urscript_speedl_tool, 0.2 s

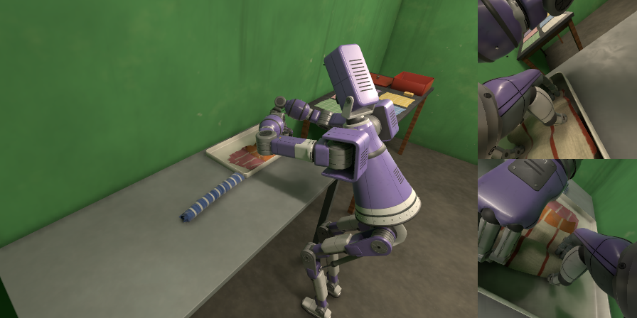R 217 841 1494, -1 100 -1, -66 -2 -75, 46, tips 15 18 125, 21 80 125, 4 76 125, -13 77 122. L 311 842 1421, -1 100 0, -66 -1 -75, 43, tips 15 -20 125, 21 -79 125, 4 -76 125, -13 -75 122. Base. Camera 1702, 3 56 83, 100 -5 0

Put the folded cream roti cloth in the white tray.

speedl(in_tool([-0.001, -0.015, 0.001, 0.00, 0.00, 0.00]), a=5) # right
rq_move(109) # right
set_thumb([0.000, -0.014, 0.000]) # right
set_index([0.000, 0.014, 0.000]) # right
set_middle([0.000, 0.015, 0.000]) # right
set_ring([0.000, 0.015, 0.000]) # right
speedl(in_tool([-0.001, -0.011, 0.000, 0.00, 0.00, 0.00]), a=5) # left
rq_move(110) # left
set_thumb([0.000, 0.015, 0.000]) # left
set_index([0.000, -0.014, 0.001]) # left
set_middle([0.005, -0.019, 0.001]) # left
set_ring([0.000, -0.013, 0.000]) # left
set_base([0.000, 0.000, 0.00])
